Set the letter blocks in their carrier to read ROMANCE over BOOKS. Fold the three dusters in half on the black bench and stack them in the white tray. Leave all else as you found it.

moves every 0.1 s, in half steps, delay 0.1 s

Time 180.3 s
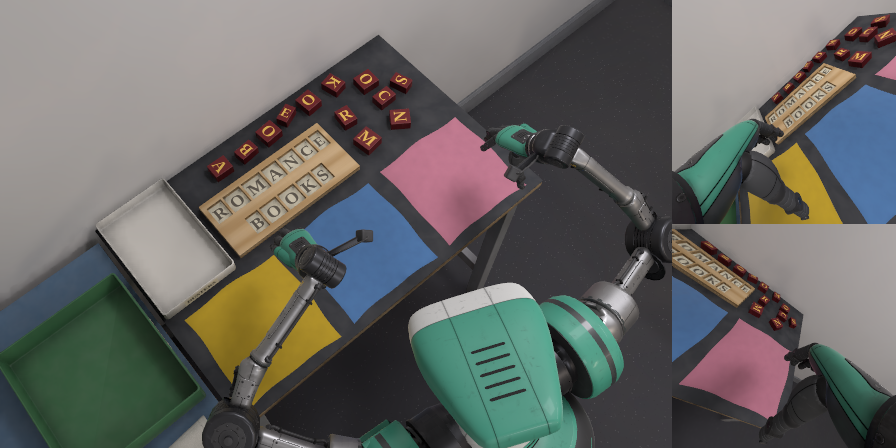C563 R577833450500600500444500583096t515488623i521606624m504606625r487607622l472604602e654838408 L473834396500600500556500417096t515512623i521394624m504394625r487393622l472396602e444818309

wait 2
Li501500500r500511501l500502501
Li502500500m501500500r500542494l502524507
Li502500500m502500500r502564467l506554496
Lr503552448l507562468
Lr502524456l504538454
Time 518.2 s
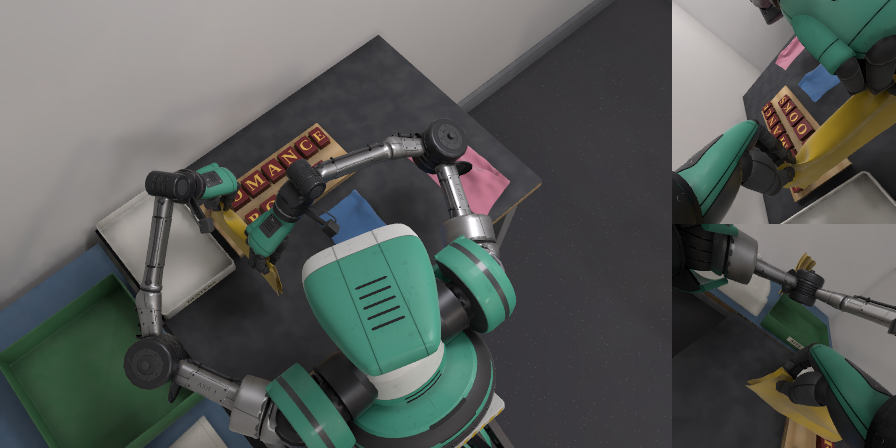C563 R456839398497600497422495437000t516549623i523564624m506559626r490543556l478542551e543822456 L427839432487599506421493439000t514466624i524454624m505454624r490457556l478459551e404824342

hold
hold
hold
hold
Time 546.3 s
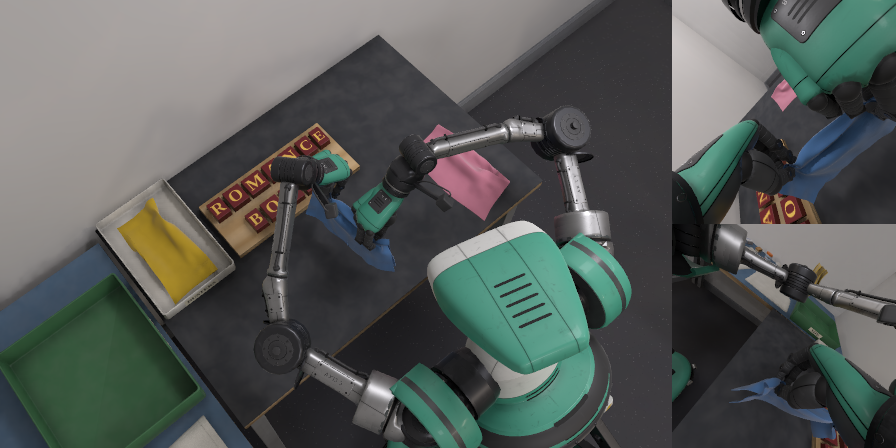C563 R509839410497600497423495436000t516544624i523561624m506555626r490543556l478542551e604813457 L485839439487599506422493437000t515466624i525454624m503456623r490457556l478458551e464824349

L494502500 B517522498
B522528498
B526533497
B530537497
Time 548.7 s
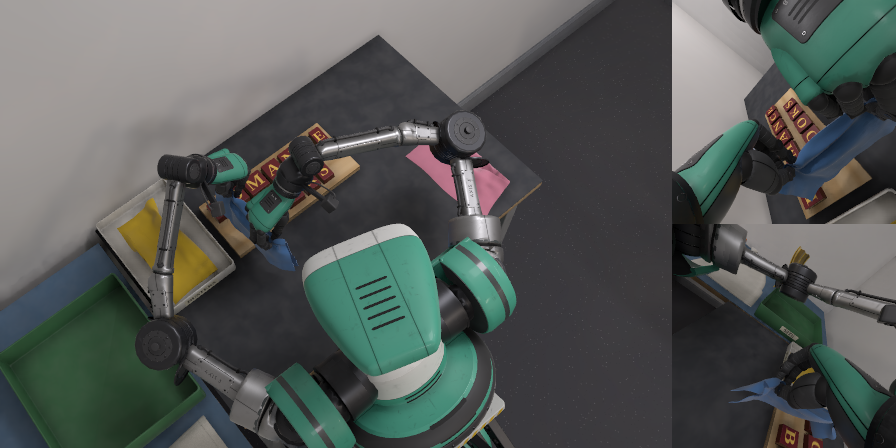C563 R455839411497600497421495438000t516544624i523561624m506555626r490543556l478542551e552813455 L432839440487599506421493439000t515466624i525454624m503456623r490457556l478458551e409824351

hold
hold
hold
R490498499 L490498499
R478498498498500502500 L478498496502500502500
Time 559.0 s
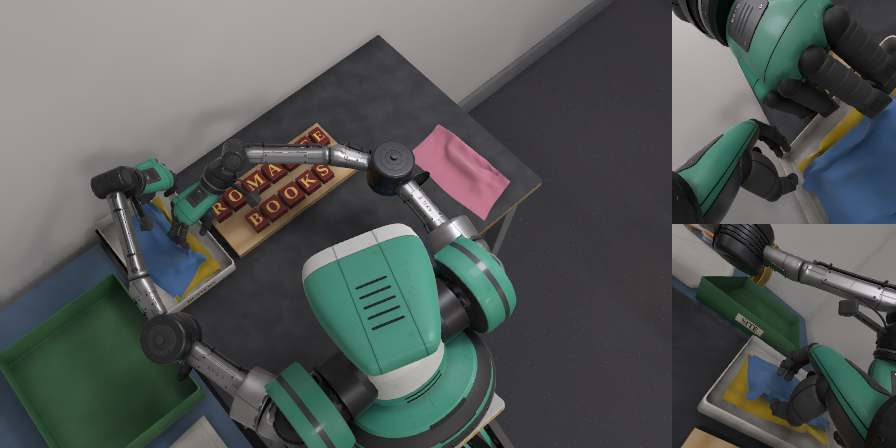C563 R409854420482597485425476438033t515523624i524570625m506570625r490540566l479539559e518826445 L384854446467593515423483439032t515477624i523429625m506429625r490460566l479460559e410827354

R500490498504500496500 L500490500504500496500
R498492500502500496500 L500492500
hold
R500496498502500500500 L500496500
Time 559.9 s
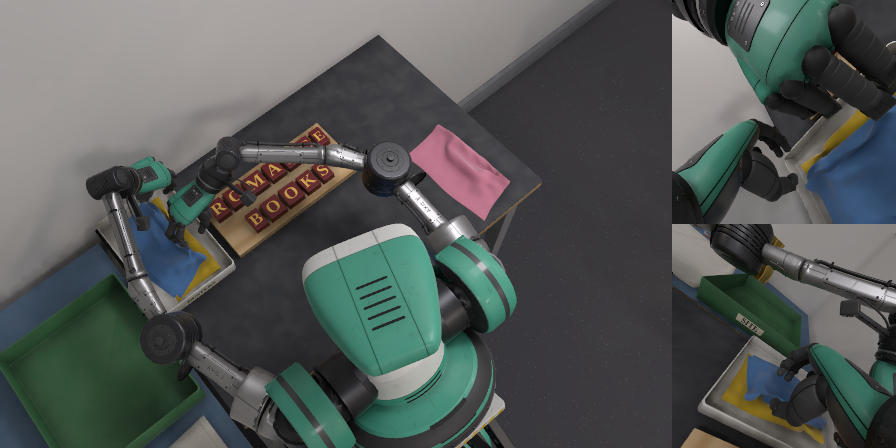C563 R409852420485598488424481438033t515523624i524570625m506570625r490540566l479539559e515822443 L384852446470594516423486438032t515477624i523429625m506429625r490460566l479460559e410826354

B497490500
B494482501
L506496500500500500500 B492474501
L506496500 B490467501
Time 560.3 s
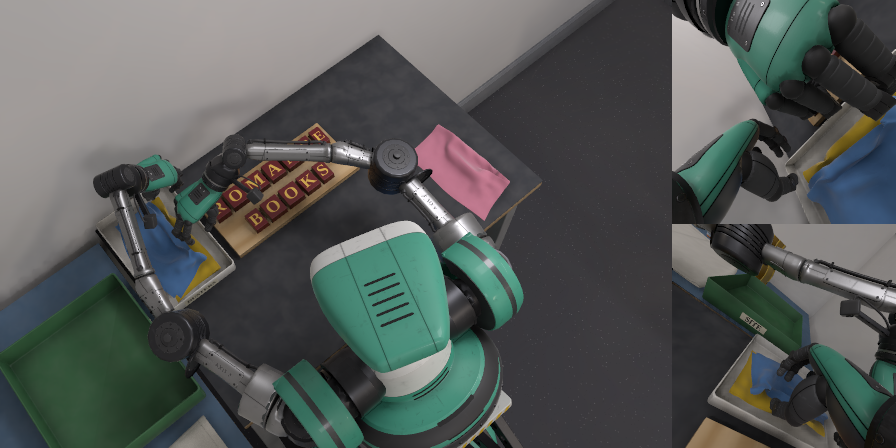C563 R414853422486598488424481437033t515523624i524570625m506570625r490540566l479539559e519822444 L389853448470594516423486438032t515477624i523429625m506429625r490460566l479460559e414826356

B488462501
B487456501
B485450501
B483445502
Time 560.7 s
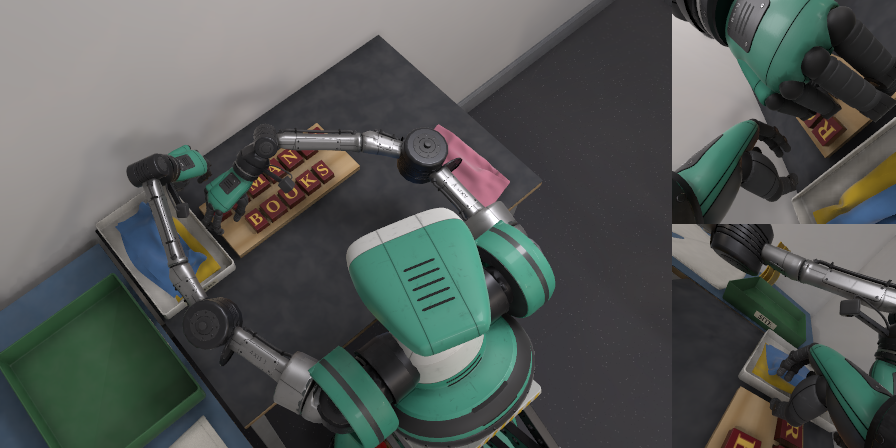C563 R431852428486598488424481437033t515523624i524570625m506570625r490540566l479539559e535822451 L406852454470594517423486438032t515477624i523429625m506429625r490460566l479460559e430827362

B482442502
B482439502
B481438502
B481437502
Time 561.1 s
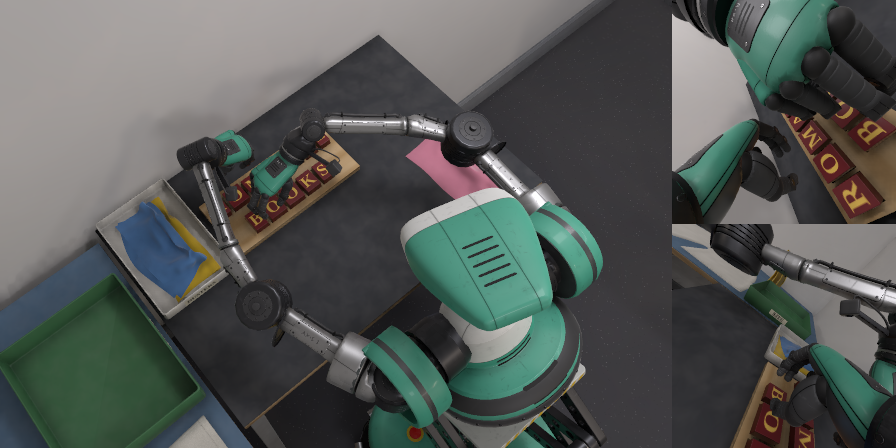C563 R455852437486598488425481437033t515523624i524570625m506570625r490540566l479539559e558822460 L430852464470594516423486437032t515477624i523429625m506429625r490460566l479460559e454827371

B481437501
B481438502
B481440502
B482443502
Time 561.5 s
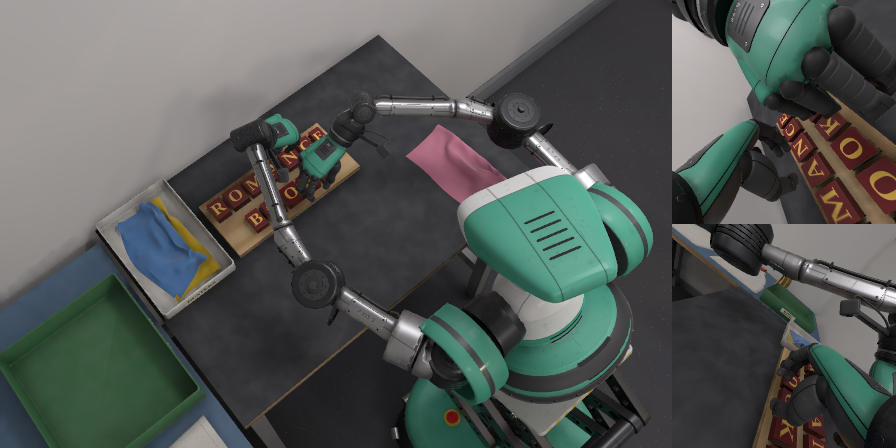C563 R481852448485598488425481436033t515523624i524570625m506570625r490540566l479539559e584822471 L456852474470594516424486437032t515477624i523429625m506429625r490460566l479460559e480827381

B484446501
B485451501
B487457501
B489463501
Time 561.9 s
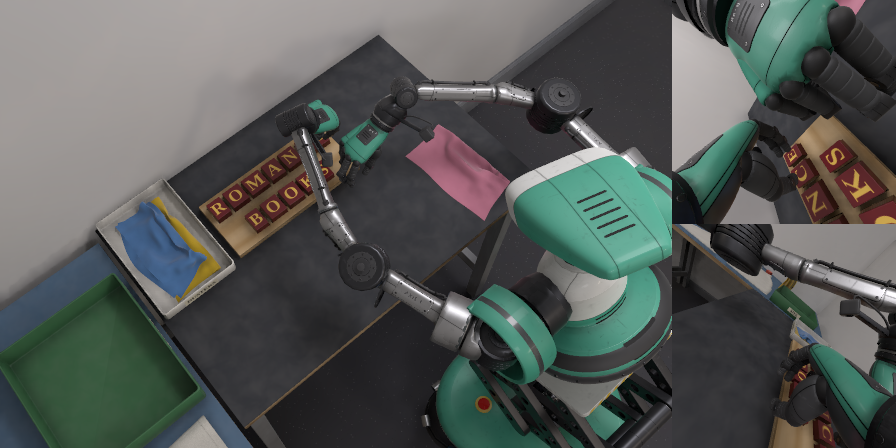C563 R503852456485598488426481436033t515523624i524570625m506570625r490540566l479539559e606822480 L478852482469594516424486437032t515477624i523429625m506429625r490460566l479460559e503827390

B491469501
B492476501
B495484500
B497491500
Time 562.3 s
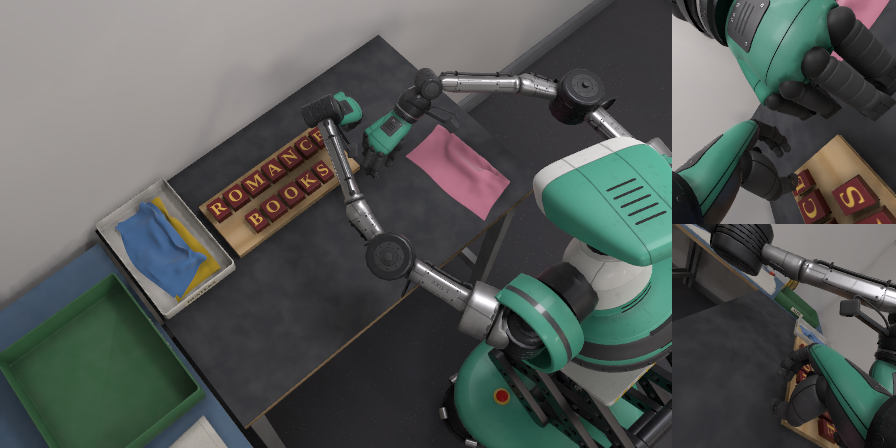C563 R515852461485598488426481436033t515523624i524570625m506570625r490540566l479539559e619822486 L489852487469594516424486436032t515477624i523429625m506429625r490460566l479460559e516827395

hold
hold
hold
hold
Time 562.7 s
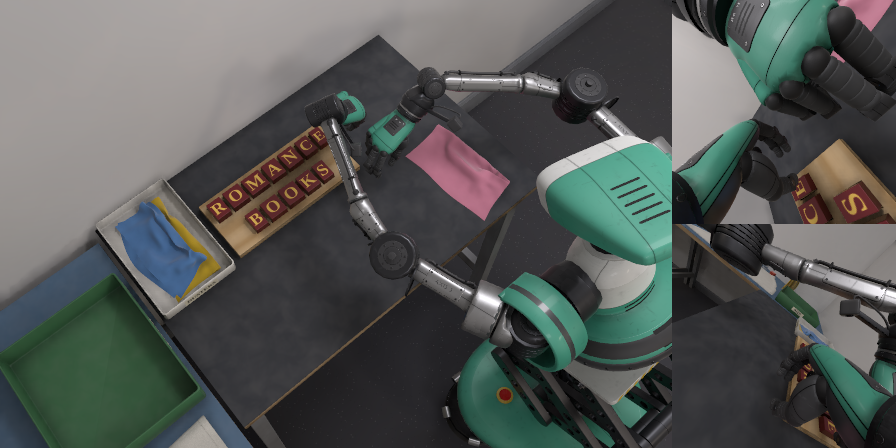C563 R516852461486598488426481436033t515523624i524570625m506570625r490540566l479539559e622822487 L490852487470594516424486436032t515477624i523429625m506429625r490460566l479460559e518827396

hold
R512500499t500497500i500504500m500504500 L512500501500500498500t500504500i500496500m500496500
R526500500502500498500 L524500502498500496500
R542500501 L538500503498500494500
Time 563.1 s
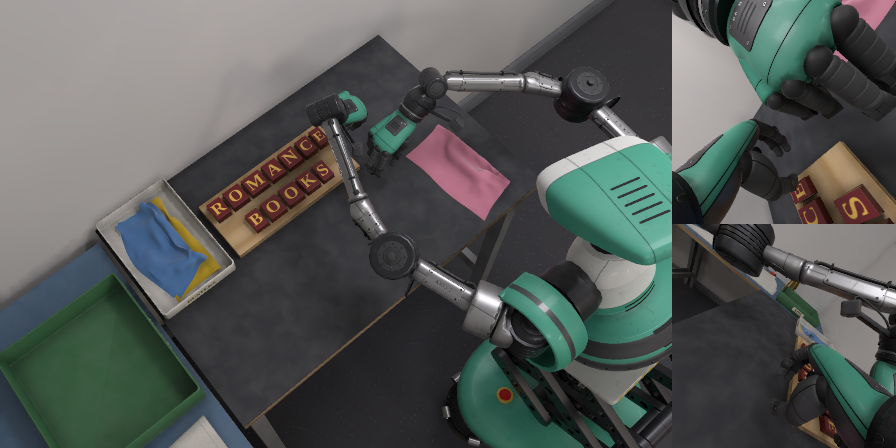C563 R517853461486598488426481436036t515522624i524572625m506572625r490540566l479539559e622822487 L492852487471594516424487436036t515478624i523427625m506428625r490460566l479460559e518827396

R554500500504500498500 L551500506495500492500
R560500502504500496500 L557502506495500492500
R560500502504500496500 L559502508495500490500
R562502502502502496500e554488524 L557502506495500490500
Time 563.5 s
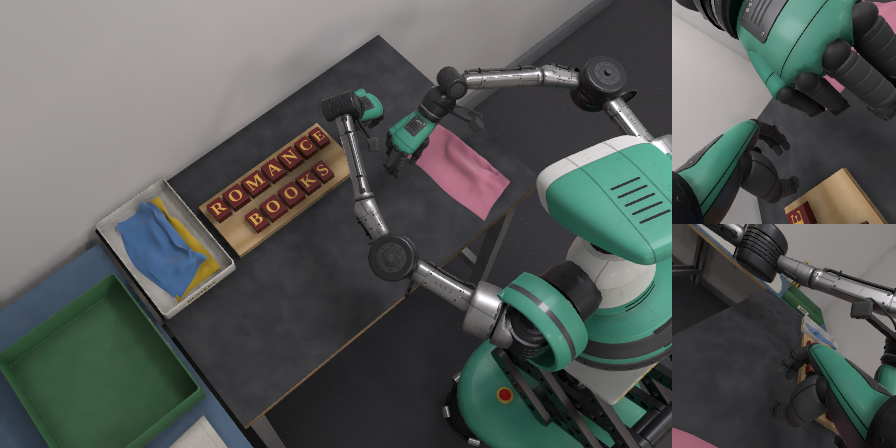C563 R529853462488599490425485436039t515520624i524574625m506574625r490540566l479539559e632822493 L503853488475596513423489437040t515480624i523425625m506425625r490460566l479460559e518829395

R562502502502502494500e558488522 L559502506495502490500
R564502501504500494500e553490518 L561502506497502490500
R562504502504500496500e551494516 L559502508497500490500
R562500502504500496500e551490512 L557500508495500490500
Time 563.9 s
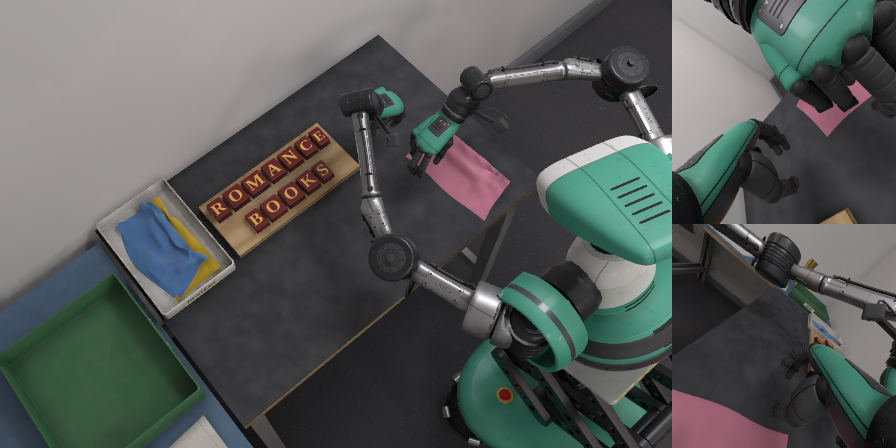C563 R543854462491599493424488436039t515520624i524574625m506574625r490540566l479539559e644819498 L516854490482598510422492438040t515480624i523425625m506425625r490460566l479460559e518831396

R562502502504500494500 L559502506495500490500
R562502502 L559502506495500490500
R562506502504500496500 L559504508495500490500
R562506502504500494500 L557506510495500490500e507502510
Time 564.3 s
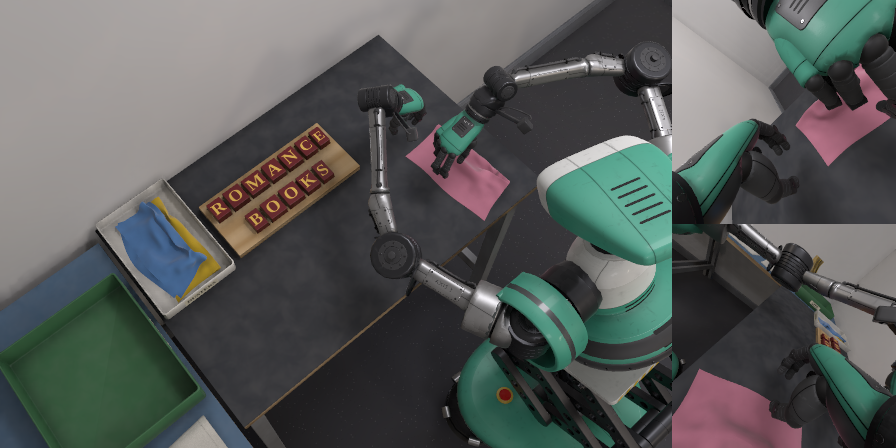C563 R557855462493600495423492437039t515520624i524574625m506574625r490540566l479539559e656818501 L529854491489599506422495438040t515480624i523425625m506425625r490460566l479460559e519832398

R562510502504500494500 L557510508495500492500
R560512504504500496500 L557512508495500492500
R560514504504500496500 L557514510495500492500
R560518504504500494500e552498496 L555516510495500492500
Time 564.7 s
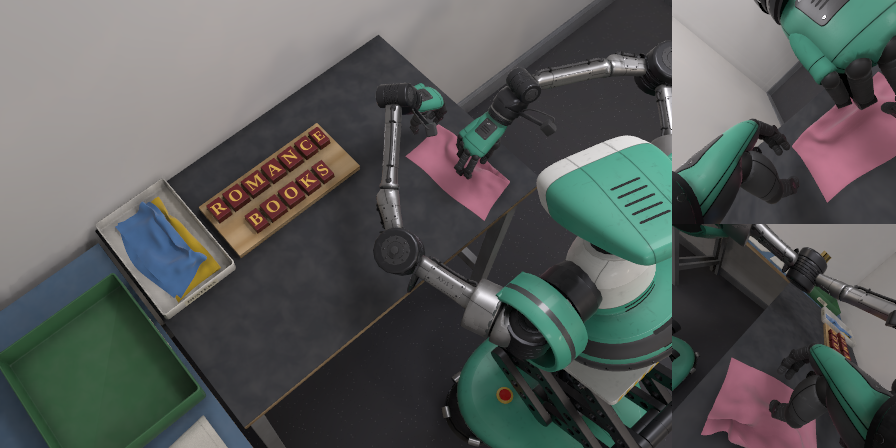C563 R570857463496600498423496437039t515520624i524574625m506574625r490540566l479539559e668819502 L541857493495600503422498438040t515480624i523425625m506425625r490460566l479460559e521833400

R556520504504500494500e546500495 L553520508495500492500
R546524503 L542526505498500494500
R534530502502500496500 L530530504498500496500
R520528501 L518526503
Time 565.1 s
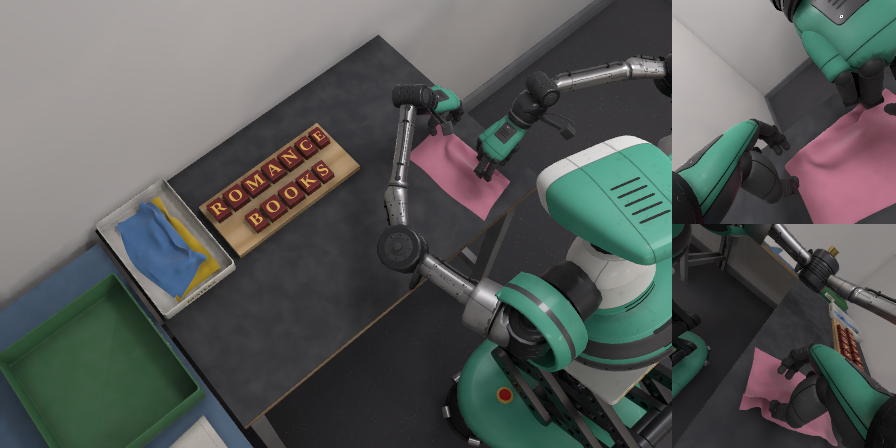C563 R581862464499600500423499437039t515520624i524574625m506574625r490540566l479539559e679821501 L552862495500600500422500438040t515480624i523425625m506425625r490460566l479460559e523836403

R510524499 L510522501
R504516500 L504514500
R502508500 L502508500
R502502500
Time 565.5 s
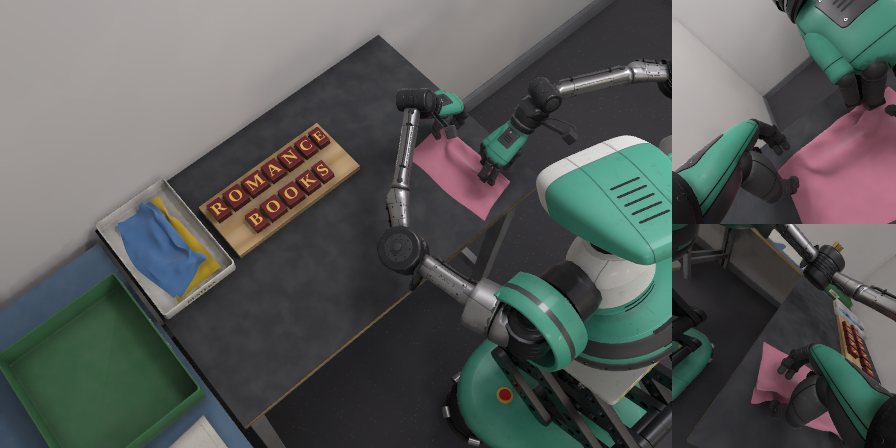C563 R584867464501600500423501437039t515520624i524574625m506574625r490540566l479539559e682823501 L554866495500600499422500438040t515480624i523425625m506425625r490460566l479460559e524839403

hold
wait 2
R502504502 L500504502
R504508504 L502510504
R507514508 L504516504
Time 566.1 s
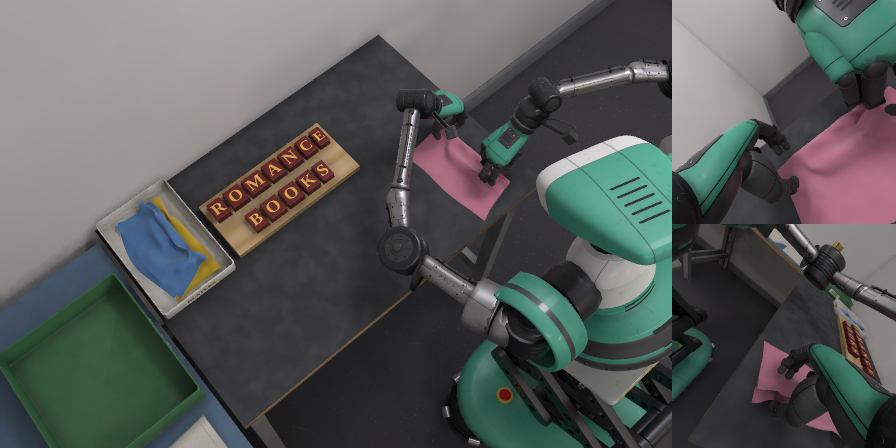C563 R584867464501600500423501437039t515520624i524574625m506574625r490540566l479539559e682823501 L554867495500600499422500438040t515480624i523425625m506425625r490460566l479460559e524839403

R509516507 L502518504
R506518506 L502518504
R502518502 L502518502
R500514500 L500514500
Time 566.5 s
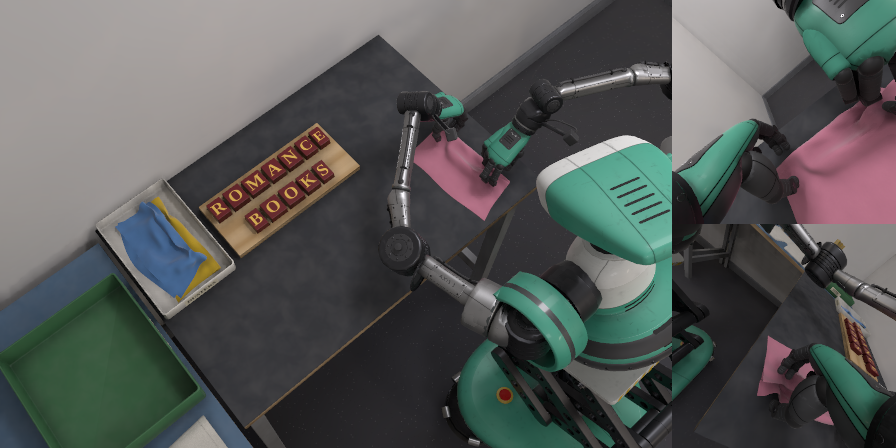C563 R585871466501600500423500437039t515520624i524574625m506574625r490540566l479539559e684825500 L555870496500600499422500438040t515480624i523425625m506425625r490460566l479460559e524841404

R500510500 L498510498
R500506500 L500506498
hold
R500500498 L500500500
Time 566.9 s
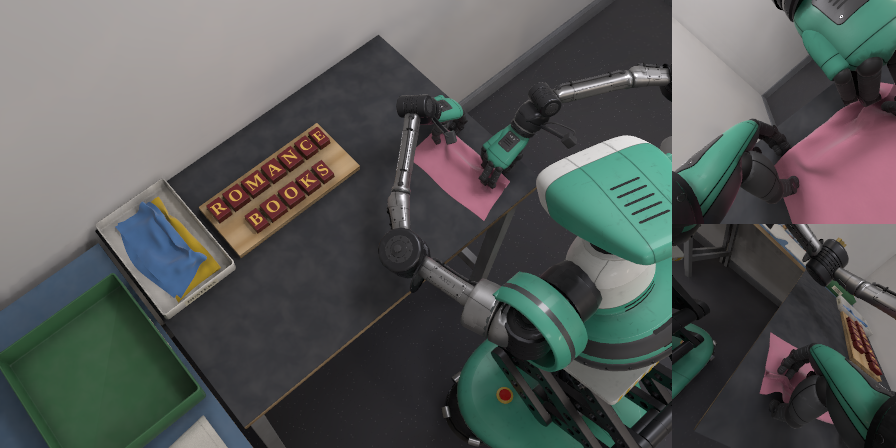C563 R585873466501600500423500437039t515520624i524574625m506574625r490540566l479539559e684826500 L555873496500600499422500438040t515480624i523425625m506425625r490460566l479460559e524843403

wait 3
R502500500 L500500500
R502502500 L500502500
R500504500 L502504500
R500504500 L502506500
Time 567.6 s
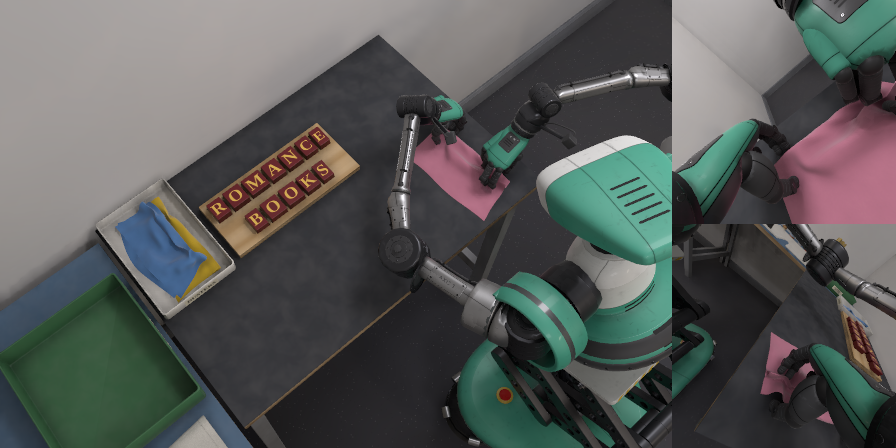C563 R585874466501600500423500437039t515520624i524574625m506574625r490540566l479539559e684826500 L554874496500600499422500438040t515480624i523425625m506425625r490460566l479460559e524843404

R500504500
R500504500 L500504498
R500506500 L500506500
R500506500
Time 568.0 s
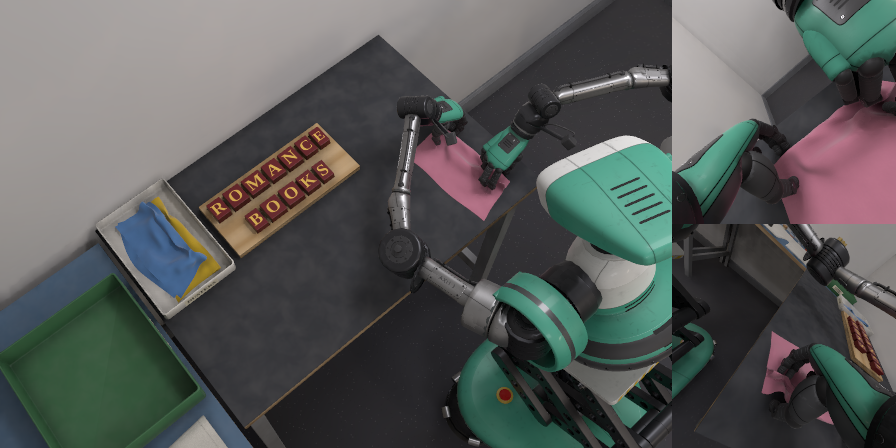C563 R585875466501600500423500437039t515520624i524574625m506574625r490540566l479539559e684826500 L555874496500600499422500438040t515481624i523425625m506425625r490460566l479460559e524843403

Rm500500501
hold
Rt500499501m500501501
hold
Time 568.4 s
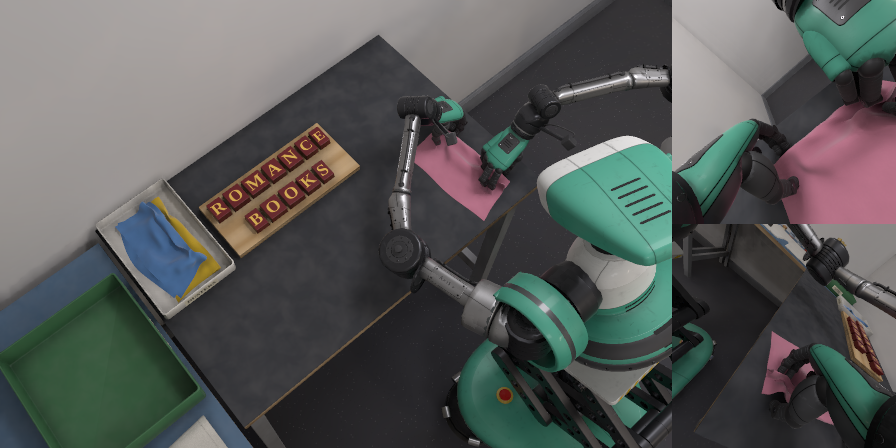C563 R585875466500600500423500437039t515520624i524574625m506574625r490540566l479539559e684827500 L555874496500600499422499438040t515481624i523425625m506425625r490460566l479460559e524843404

hold
Rt500505500i500495500m500495500 Lt500495500i500504500m500504500
L498506500500500498500
R500504500t500506500m500495500 Lt500495500i500504500m500504500
Rt500507500i500495500m500495500 L500506500t500495500i500504500m500504500
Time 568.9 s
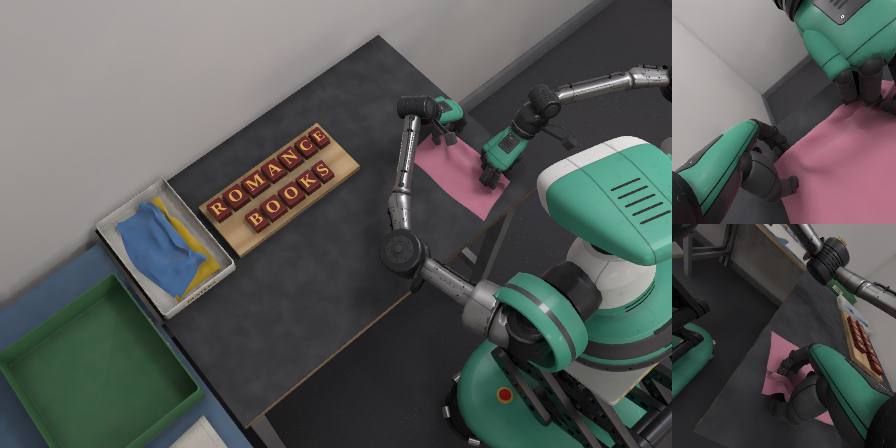C563 R585875466500600500423500437035t515521625i524571625m506571625r490540566l479539559e684827500 L554874496500600499422500438036t515479624i523429625m506429625r490460566l479460559e524843404

Ri500495500m500495500 L500504500502500498500t500495500i500504500m500504500
Rt500507499i500495500m500495500 Li500504500m500504500
R500502500t500508499i500495500m500494500 Lt501494500i500504500m500504500
Rt500508499i500494500m500494500 Lt500494499i500504500m500504500
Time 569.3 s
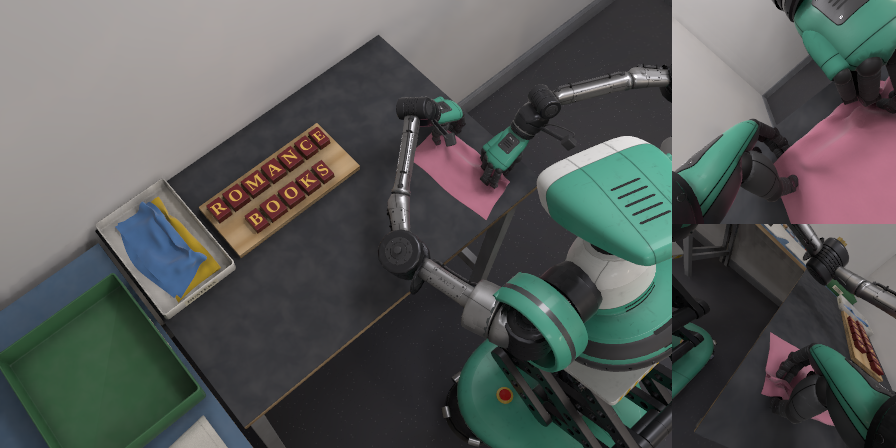C563 R585875465500600500423500437025t515526625i524566626m506566626r490540566l479539559e684827500 L554874496500600500422500438030t515478625i523433625m506433625r490460566l479460559e524844403

Rt500505500i500494500m500494500 L502504502t500498499i500504500m500504500
R502504502t500504500i500494500m500494500 Li500504500m500504500
Rt500504500i500494499m500493499 Li500504500m500504500
Rt500505500i500493500m500498499 Li500504500m500504500
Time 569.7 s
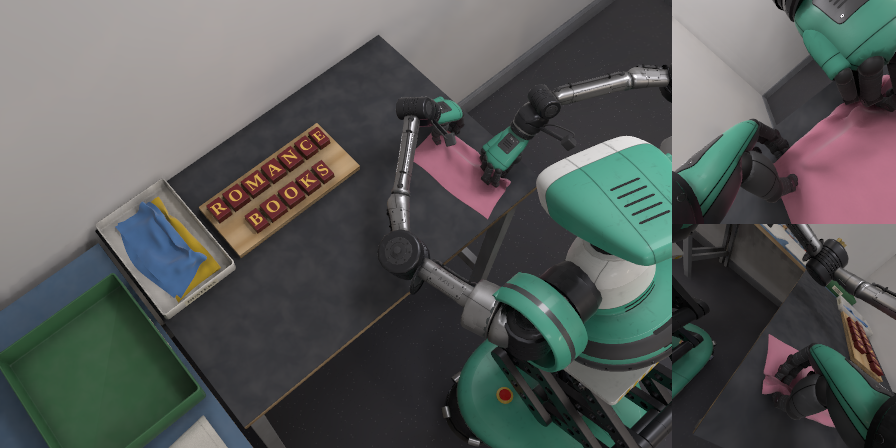C563 R585874465500600500423500437013t515532624i524560626m507562626r490540566l479539559e684827500 L554874496500600500422500438024t515477624i523438625m506438625r490460566l479460559e524844403

Rt500505500i499494500 Lt501500500i500504500m500504500
Rt500505500 Li500504500m500504500
R502504502t500506500i499499499 Li500505500m500504500
Rt500506500 Li500505500m500504500
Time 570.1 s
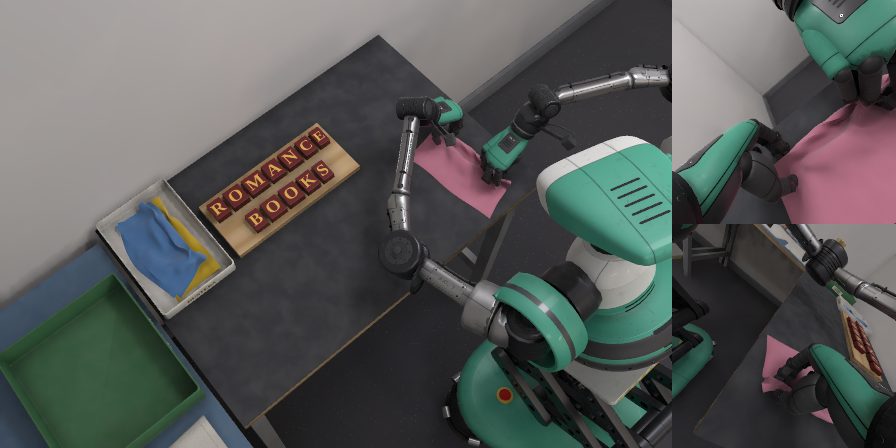C563 R585874465500600500423500437006t515537625i524557627m507560625r490540566l479539559e684827500 L554874496501600500422500438020t515478624i523443625m506443625r490460566l479460559e524844403

Rt500506500 Li500505500m500505500
Rt501507499 Li500505500m500505500
Rt501507499 Li500505499m500505500
Rt501506498i499495499m500497499 L500506500i500505499m500505500
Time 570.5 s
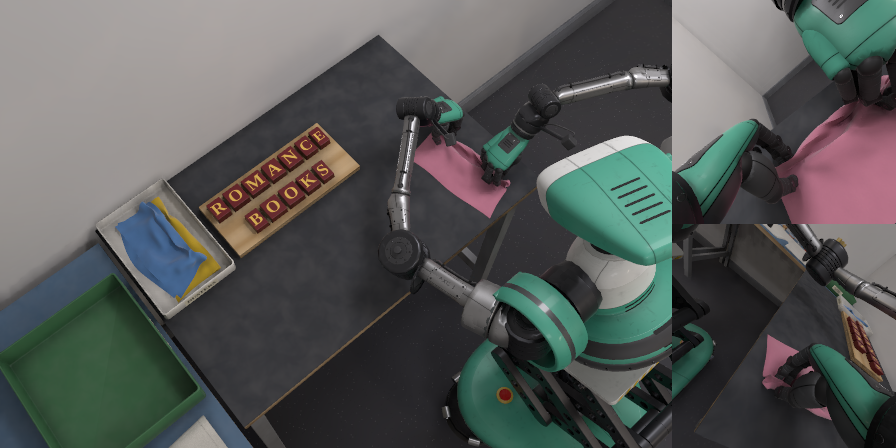C563 R585874466500600500423500437003t514541625i524558626m507561625r490540566l479539559e684827500 L555874496501600500422500438014t515478624i524449626m506449625r490460566l479460559e524844403

Rt502513495i498491497m499494498r500501498l500500498 Lt501494500i500502499m500501499
R500502500t503520491i498488496m499490496r500500497 L500504500t501486498i499505498m500503497r500500498l500500499
Rt504521491i498487495m499490496l501500497 Lt502478495i497509496m499507495r500500497l500500497
Rr500500497 L502504502t502477494i498507497m499509496
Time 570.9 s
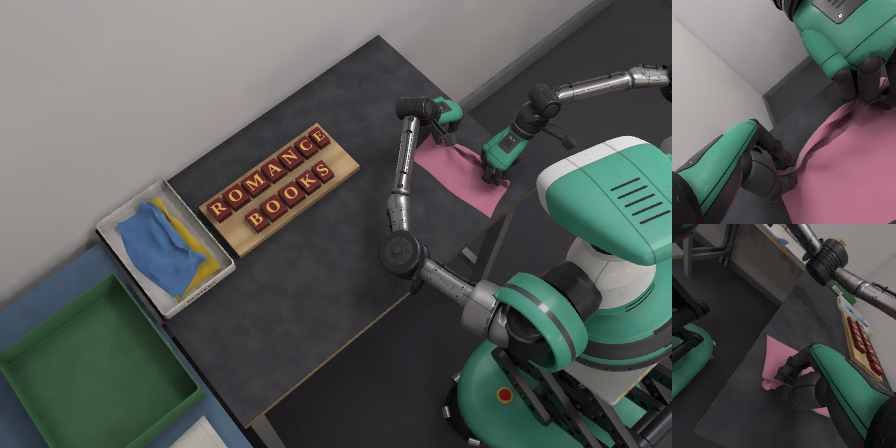C563 R585874465500600500423500437000t513543625i524557626m506559625r490540564l479539558e684827500 L554874496500600500422500438003t515472624i522457623m506453623r490460565l479460559e524844403

Rr500500497l501501497 Lr500500497
Ri497489496r500500497 Lr500500497l501499498
Rr500500497l500500498 Lt501481494m501505498l501499498
Rr500500497l500500498 Lr500500497l501499498
